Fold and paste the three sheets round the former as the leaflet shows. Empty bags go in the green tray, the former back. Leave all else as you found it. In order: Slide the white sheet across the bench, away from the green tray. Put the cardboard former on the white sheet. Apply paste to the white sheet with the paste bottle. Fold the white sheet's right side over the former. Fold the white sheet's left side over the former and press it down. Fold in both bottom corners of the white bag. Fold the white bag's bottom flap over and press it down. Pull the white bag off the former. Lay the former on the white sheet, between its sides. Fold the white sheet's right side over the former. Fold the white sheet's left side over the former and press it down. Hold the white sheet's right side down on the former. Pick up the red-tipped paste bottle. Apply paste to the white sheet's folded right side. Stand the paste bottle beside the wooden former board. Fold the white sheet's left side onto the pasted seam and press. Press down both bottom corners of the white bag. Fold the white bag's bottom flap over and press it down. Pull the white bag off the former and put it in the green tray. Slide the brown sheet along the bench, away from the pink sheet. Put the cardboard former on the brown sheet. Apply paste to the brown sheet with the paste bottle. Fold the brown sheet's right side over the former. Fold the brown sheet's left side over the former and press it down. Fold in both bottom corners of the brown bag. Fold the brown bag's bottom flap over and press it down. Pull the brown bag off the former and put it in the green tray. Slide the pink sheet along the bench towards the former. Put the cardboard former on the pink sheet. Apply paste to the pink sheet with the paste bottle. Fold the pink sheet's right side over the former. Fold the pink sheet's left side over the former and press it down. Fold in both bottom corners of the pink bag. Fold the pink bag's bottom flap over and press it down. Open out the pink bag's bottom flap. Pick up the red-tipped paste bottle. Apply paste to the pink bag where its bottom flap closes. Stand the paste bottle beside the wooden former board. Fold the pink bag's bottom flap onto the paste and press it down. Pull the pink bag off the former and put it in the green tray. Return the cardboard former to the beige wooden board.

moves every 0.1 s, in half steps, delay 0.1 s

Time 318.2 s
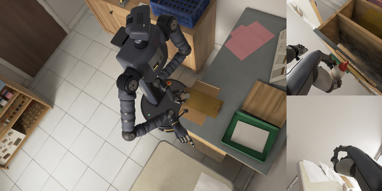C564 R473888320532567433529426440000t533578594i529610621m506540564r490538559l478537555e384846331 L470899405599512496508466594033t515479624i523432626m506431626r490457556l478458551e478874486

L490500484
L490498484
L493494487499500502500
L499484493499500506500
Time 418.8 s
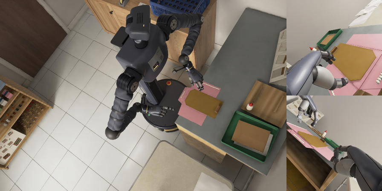C564 R436906381561579488577438484000t533578594i529610622m505540564r490537558l478538555e360835333 L494895423514596478447526580062t544476624i525397623m507401627r491461577l479462563e505848528

Lt491441460i501476481m498464478r491406500l480423513
Lt482467477i501488489r499446482l487441488
Lt488488493i500497497m500495495l496480490
Lt496502505i501505506m500525516r502508506l500495496
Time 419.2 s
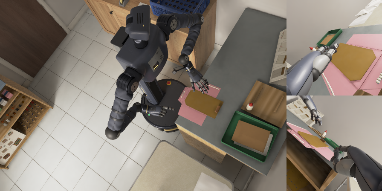C564 R436906381561579488577438484000t533578594i529610622m505540564r490537558l478538555e360835333 L494895423514596478447526580030t560398575i527358598m504349605r480362604l459384592e505848528

Lt494512514i502519517m501581517r504549518l503522512
Lt485518517i502525519m501606477r508592493l513563505
Lt475518514i502519513m501578442r508586453l518577474
Lr506547439l513553452
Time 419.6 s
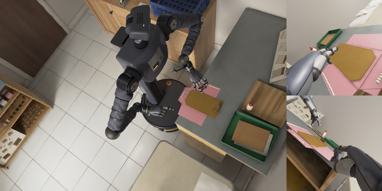C564 R436906381561579488577438484000t533578594i529610622m505540564r490537558l478538555e360835333 L494895423514596478447526580000t556410588i529374613m505429620r484415621l465410604e505848528

Lt484506501i500504502m500503475l507516460
Lt492506497i499507503m500500493l503500485
Lt501506497r500500496l501499495
R502510505 L500514500
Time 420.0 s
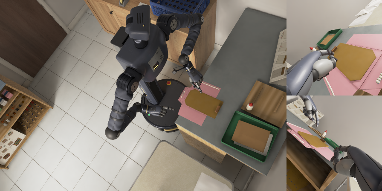C564 R436906381561579488577438484000t533578594i529610622m505540564r490537558l478538555e360835333 L494895423514596478447526580000t532418595i529386619m505460565r490462560l478463557e505848528

R504530515 L500536500t500503500l500500498
R506550519 L498554499l500500499
R508562515 L498562499e490514493
R513564506 L500558500
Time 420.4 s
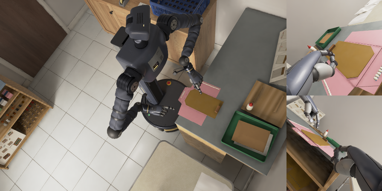C564 R437914384561578488577438484000t533578594i529610622m505540564r490537558l478538555e363843337 L494904423514596478447526580000t533422595i529390621m505460564r490462559l478462555e503851528

R518558496 L502544501
R526542488 L500530500
R532520485 L500518500
R530498484 L500510500
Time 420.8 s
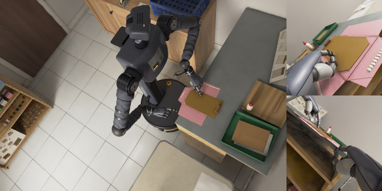C564 R442925383561578488577438484000t533578594i529610622m505540564r490537558l478538555e367848340 L494913423514596478447527580000t533422595i529389621m505460564r490462559l478462555e501852527

R521482488e510488485 L500506500502500501500
R514468494 Li500502501
R510458498 Li500503501
R508452506499500502500 Li500504502
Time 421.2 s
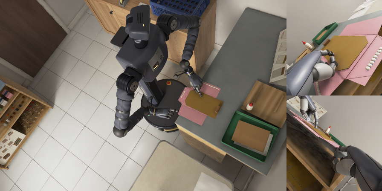C564 R446921381561579488577438484000t533578594i529610622m505540564r490537558l478538555e368846337 L494913423514596477447527580000t533422595i528388620m505460564r490462559l478462555e501852527

R509450513501500503500
R514450521502498505500i500501499 Li501505502
R521452530503496513500
R529458532504496520500 Li501506502
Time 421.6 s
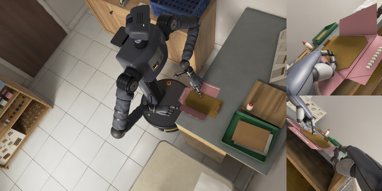C564 R449909385558581489580441485000t533578594i529609621m505540564r490537558l478538555e366842335 L494913422515596477447527580000t533422595i529388621m505460564r490462559l478462555e501852527

R538468532505496525500
R545482531505494530500e538518495 Li500506502
R547498526506494532500e554522496
R544514520504494531500
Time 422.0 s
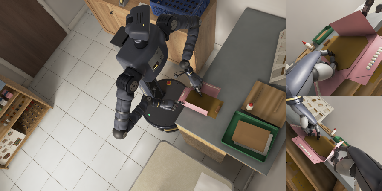C564 R456904392540591494590459486000t533578594i529610621m505540564r490537558l478538555e374845334 L494913422515596477447527580000t533422595i529389621m505460564r490462559l478462555e501853527

R537526512504494529500 Li500506502
R527530505503494521500
R515530501503496513500 Li500506503
R504526500501500507500
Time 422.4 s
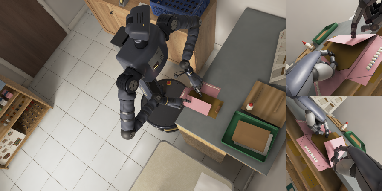C564 R463910394523597497597477489000t533578594i529610621m505540564r490537558l478538555e383849334 L494913422515596477447527580000t533422595i529389621m505460564r490462559l478462555e501852527

R498518499501500503500 Li499507503
R495512497i500499501 Li500505502
R497510496
hold
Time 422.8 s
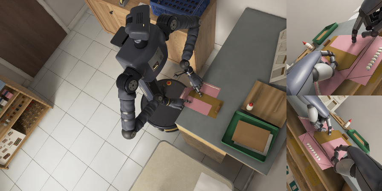C564 R463913394522598498597478490000t533578594i529613620m505540564r490537558l478538555e382849334 L494913422515596477447528580000t533422595i529389622m505460564r490462559l478462555e501852527

Ri500495502 L501506503i500505501
Ri500494502
L501498503
Ri500494503 L500482504502500501500i500508502
Ri500494503 L494474517496500498500
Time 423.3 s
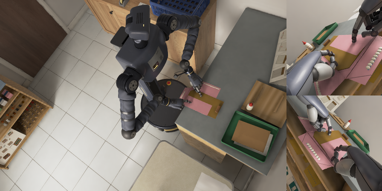C564 R463913394523597498597477490000t533578594i529612620m505540564r490537558l478538555e382849334 L494912423514596477447527580000t533422595i529391621m505460564r490462559l478462555e501852528

Ri499493503 L487474536490500493500i500501500
Ri499494502 L478486558484498487500i500495499e476472557
L470502577477498484500e467466566
Ri499493502 L466514590473500482500e462464566
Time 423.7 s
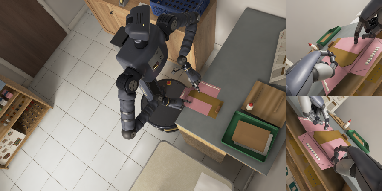C564 R463912394523597498597477490000t533578594i529612621m505540564r490537558l478538555e382849334 L491908430520594471448535578000t533422595i529394622m505460564r490462559l478462555e498848536

Ri499492503 L461520595471500481500e467466553
L464524585473500482500
Ri500492503 L472532569478502487500
Ri500491503 L482544545485502490500
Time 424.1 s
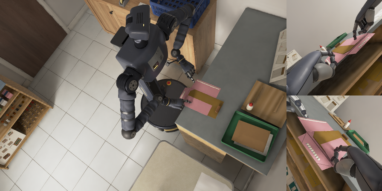C564 R463912394523597498597477490000t533578594i529611621m505540564r490537558l478538555e382849334 L483912451533581451455559567000t533422595i529391622m505460564r490462559l478462555e490841547

L496556518491500496500
L510558498
Ri499491503 L520548488
L525530481
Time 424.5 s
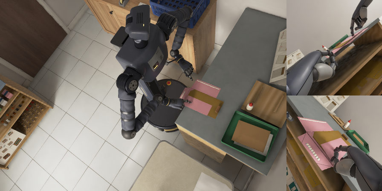C564 R463912394523597498597477490000t533578594i529611621m505540564r490537558l478538555e382849334 L482922454535576446457565563000t533422595i529391622m505460564r490462559l478462555e487846544

L530510477
Ri499491503 L525490481
L515472487
Ri499490503 L506460492
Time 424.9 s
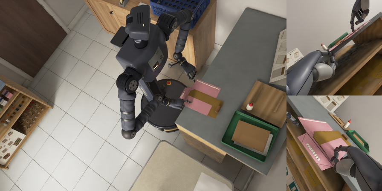C564 R463912394523597498597477490000t533578594i529611621m505540564r490537558l478538555e382849334 L488925450535576446457564563000t533422595i529391622m505460564r490462559l478462555e489848542

L502454492
L497452487
L490452479504500502500i500499499
L485452472509500504500
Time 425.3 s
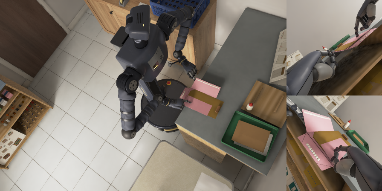C564 R463912394523597498597477490000t533578594i529610621m505540564r490537558l478538555e382849334 L488915448535577446457564564000t533422595i529391622m505460564r490462559l478462555e490844545

L481452466515500510500i500498499
L481458457521500513500
L484466447523500516500i500499500e507522477
L490476439525500517500
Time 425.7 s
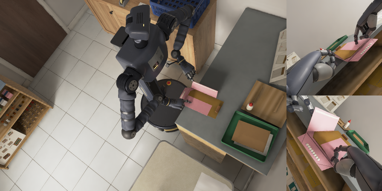C564 R463912394523597498597477490000t533578594i529610621m505540564r490537558l478538555e382849334 L484904440529586457452551571000t533422595i529390621m505460564r490462559l478462555e491845544

L494486436527500518500i500501501
Ri499490504 L492498436525502517500
L492512440521502515500
L491524451519500512500
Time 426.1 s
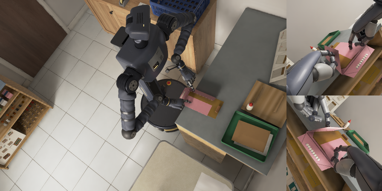C564 R463912394523597498597477490000t533578594i529610621m505540564r490537558l478538555e382849334 L482903426517595474447531579000t533422595i529390622m505460564r490462559l478462555e493855530

Ri499491503 L492532462513500509500
Ri499490503 L496536476e501518467
L498532490502500501500
Ri499491503 L499526497
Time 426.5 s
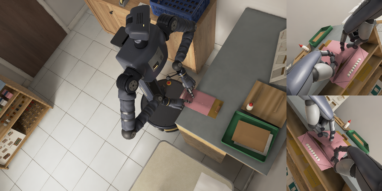C564 R463912394523597498597477490000t533578594i529610622m505540564r490537558l478538555e382849334 L480909420512598482446521581000t533422595i529390622m505460564r490462559l478462555e492860523

L499520502
L501516503i500501500
Ri500492502 Li500501500
Li500503501
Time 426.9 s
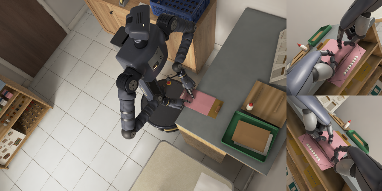C564 R463912394523597498597477490000t533578594i528610622m505540564r490537558l478538555e382849334 L480912419512597481446523581000t533422595i529387620m505460564r490462559l478462555e492860523

Li500504502
Ri499490503
R501504498 Li500505502
R510494498
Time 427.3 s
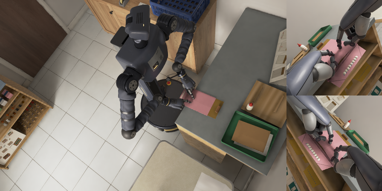C564 R463912394523597498597477490000t533578594i529610621m505540564r490537558l478538555e382849334 L480912419512597480446524581000t533422595i529388620m505460564r490462559l478462555e491860523

R512480499 Li500506502
R507466499e513492491
R519468494499498502500i501503499e521488486
R545486487499492502500i501507498 Li500506502
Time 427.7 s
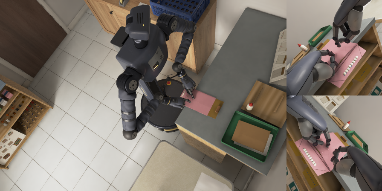C564 R465907394521598498597479490000t533578594i528601624m505540564r490537558l478538555e384848333 L480912419512597480446524581000t533422595i529389621m505460564r490462559l478462555e491860523

R571500480500486500500i501508498
R585504478500482500500
R581508478500482500500e560484483 Li500507503
R566510480502486501500
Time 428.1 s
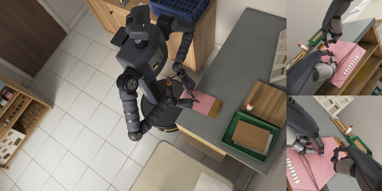C564 R483907390521598500598479502000t533578594i529610622m505540564r490537558l478538555e397845329 L480912419512597480446524581000t533422595i529389621m505460564r490462559l478462555e491860523

R543516486502490501500
R517522493
R500526496
R495524497 Li500507503
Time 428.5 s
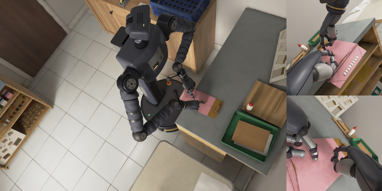C564 R488911388520598502598480506000t533578594i529610622m505540564r490537558l478538555e401844329 L480912419512597480446524581000t533422595i529389621m505460564r490462559l478462555e491860523

R497520496
R500516496 L502512501
R504512493 L505512498i500507502
R509512491 L511512496i500506502
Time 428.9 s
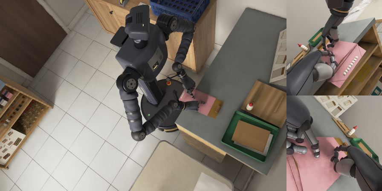C564 R488912388523597502597477507000t533578594i529613620m505540564r490537558l478538555e400846330 L480912419513597480446524581000t533422595i529390622m505460564r490462559l478462555e491860523

R513512488i499496502 L514512494i500506502
R515512487i498495502 L517512493i500506502
R517510484 L518512491
R518510482 L521512490
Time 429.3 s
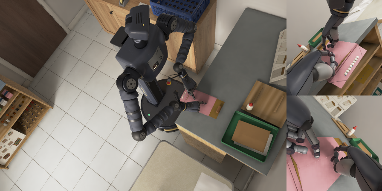C564 R490912387523597503597477507000t533578594i530613620m505540564r490537558l478538555e401846330 L482912417512597480446524581000t533422595i529391622m505460564r490462559l478462555e492860522

R520512483i497494502 L521512488
R521512481i497493502 L521512488
R519512480 L521512488
R519512480i497494502 L522512487
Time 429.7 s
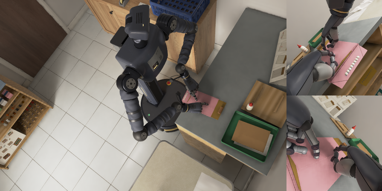C564 R495912384523597503597477507000t533578594i530610621m505540564r490537558l478538555e403845329 L486912415512597480446524581000t533422595i530391622m505460564r490462559l478462555e495860520

R518512482i496494502e521492497 L521514488i498505501
R517512484i496493502e521492497 L521514490i498504501
R515514483i496495502e519496498 L520512492
R513514484e514498498 L519512494i497505502
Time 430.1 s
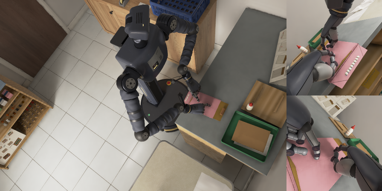C564 R498912382523597503597477507000t533578594i529609621m505540564r490537558l478538555e406843329 L489912412512597480447524581000t533422595i530391621m505460564r490462559l478462555e496860518

R509514487e512498499 L515512496
Ri497494503e511498501 L512512499i497505502
R504512493 L509512500
Ri497493503
